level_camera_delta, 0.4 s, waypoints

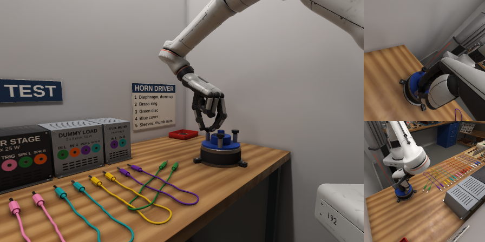R 96 121 725, 0 100 1, 91 0 -42, 17, tips 21 46 176, 33 84 178, 9 84 177, -15 61 80, -31 59 73. Base. Camera 1038, 0 14 99, 100 0 0

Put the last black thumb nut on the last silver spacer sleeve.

R500502500499599501485t502512497i499494498m500497499r500500500l501500500 B500500500
